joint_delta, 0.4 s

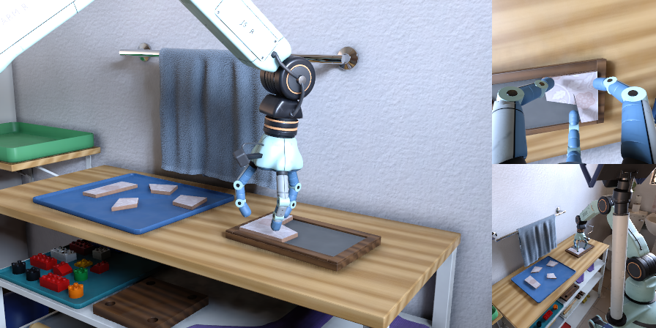R joints 0 36 84 6 54 -77, 528 23 51, -8 8 -99, 28 96 5, 68, tips 0 -43 146, 36 21 146, -37 21 146. Torso joints 174. Base. Camera -7 -793 369, 50 84 -22, 86 -51 1

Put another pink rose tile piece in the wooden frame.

R403484527465470836501t500500500i500500500m500500500 B500500500
